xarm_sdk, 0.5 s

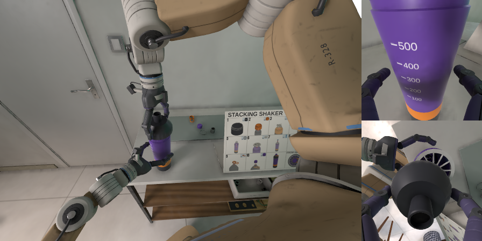R 399 -152 296, 0 0 -100, 58 -82 0, 89, tips 0 -54 146, 0 51 147. L 428 -150 135, 40 -88 -24, -91 -41 0, 103, tips 0 60 147, 0 -60 147. Base. Head -33 39. Camera 93 -47 575, 65 -42 -63, -54 -84 0
right.set_servo_cartesian([399.3, -152.4, 296.4, -180.0, 0.0, 35.2])
right.set_gripper_position(597)
right.move_thumb(0.0, -53.8, 146.3)
right.move_index(0.0, 51.3, 146.9)
left.set_servo_cartesian([428.4, -150.1, 135.1, 179.3, -75.9, -65.1])
left.set_gripper_position(696)
left.move_thumb(0.0, 60.3, 146.5)
left.move_index(0.0, -59.6, 146.7)
base.move(0.0, 0.0, 0.0)
head.move(-32.5, 38.9)

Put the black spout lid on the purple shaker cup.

right.set_servo_cartesian([399.4, -152.5, 296.6, -180.0, 0.0, 35.2])
right.set_gripper_position(498)
right.move_thumb(0.0, -25.6, 144.1)
right.move_index(0.0, 9.8, 139.6)
left.set_servo_cartesian([429.9, -152.0, 134.7, 179.5, -75.9, -65.2])
left.set_gripper_position(596)
left.move_thumb(0.0, 50.3, 146.5)
left.move_index(0.0, -50.6, 146.7)
